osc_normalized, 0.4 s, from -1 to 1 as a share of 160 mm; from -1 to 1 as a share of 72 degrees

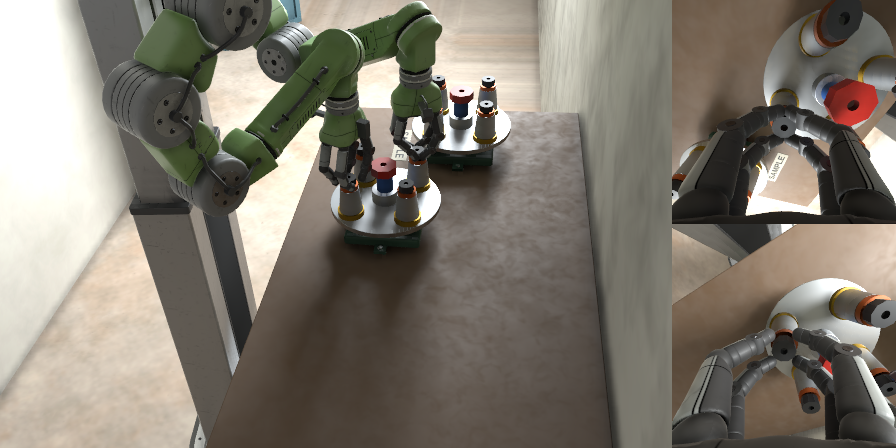R 220 -32 149, 0 0 -100, 52 85 0, 18, tips 18 -17 147, 18 17 147, -18 17 147, -18 -17 147. L 349 56 149, 0 0 -100, -97 -23 0, 0, tips 18 7 145, 18 -6 145, -18 -7 145, -18 8 145. Base. Camera 361 -1171 960, -12 77 -63, 99 8 -8

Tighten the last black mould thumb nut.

[0.000, 0.001, -0.003, 0.007, 0.000, 0.652, 0.71, 0.000, 0.000, 0.000, 0.000, 0.000, 0.000, 0.000, 0.000, 0.000, 0.000, 0.000, 0.000, -0.001, -0.002, -0.001, 0.000, 0.003, -0.661, 1.00, 0.003, -0.021, -0.004, 0.000, 0.029, -0.006, 0.000, 0.019, -0.006, 0.000, -0.025, -0.011, 0.000, 0.000, 0.000]
